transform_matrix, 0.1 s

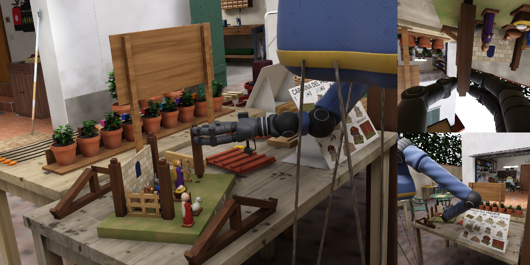R 639 -58 189, 77 64 -5, -64 77 -1, 18, tips 0 -22 176, 15 19 177, -15 19 177. Base. Camera -355 817 554, 73 -64 -26, -67 -73 -9
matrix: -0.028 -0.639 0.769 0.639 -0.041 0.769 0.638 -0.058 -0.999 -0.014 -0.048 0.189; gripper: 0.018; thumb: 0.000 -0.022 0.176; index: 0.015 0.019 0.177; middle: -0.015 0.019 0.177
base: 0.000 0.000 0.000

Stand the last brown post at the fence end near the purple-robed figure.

matrix: -0.026 -0.639 0.769 0.640 -0.038 0.769 0.638 -0.055 -0.999 -0.013 -0.044 0.186; gripper: 0.003; thumb: 0.000 0.007 0.161; index: 0.015 -0.002 0.169; middle: -0.015 -0.002 0.168
